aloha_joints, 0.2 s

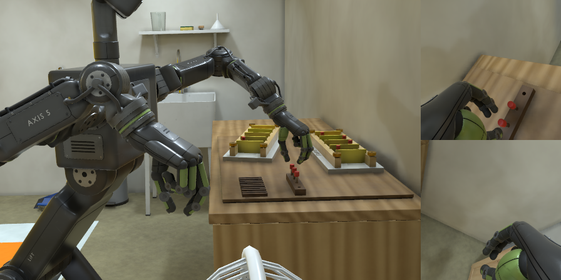R joints 142 104 -116 117 84 -80 10, 371 -456 186, 0 0 -100, 100 9 0, 14, tips 15 32 124, 24 61 126, 7 62 125, -10 40 66, -21 39 60. L joints 116 63 -124 120 65 -49 54, 474 241 92, 0 0 -100, -97 24 0, 24, tips 15 -27 124, 24 -66 126, 6 -66 125, -10 -40 66, -21 -39 60. Torso joints 404. Base. Camera 624 -1144 445, -27 94 -21, 96 27 -3
[2.023, 1.102, -2.167, 2.093, 1.126, -0.850, 0.936, 0.25, 0.015, -0.027, 0.124, 0.024, -0.066, 0.126, 0.006, -0.066, 0.125, -0.010, -0.040, 0.066, -0.021, -0.039, 0.060, 2.470, 1.817, -2.028, 2.040, 1.470, -1.398, 0.173, 0.15, 0.015, 0.032, 0.124, 0.024, 0.061, 0.126, 0.007, 0.062, 0.125, -0.010, 0.040, 0.066, -0.021, 0.039, 0.060, 0.404, 0.000, 0.000, 0.000]

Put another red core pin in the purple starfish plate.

[2.012, 1.101, -2.168, 2.092, 1.112, -0.845, 0.945, 0.25, 0.015, -0.027, 0.124, 0.023, -0.066, 0.126, 0.006, -0.066, 0.125, -0.010, -0.040, 0.066, -0.021, -0.039, 0.059, 2.470, 1.817, -2.028, 2.040, 1.470, -1.398, 0.173, 0.15, 0.015, 0.032, 0.124, 0.024, 0.062, 0.126, 0.007, 0.062, 0.125, -0.010, 0.040, 0.066, -0.021, 0.039, 0.060, 0.404, 0.000, 0.000, 0.000]
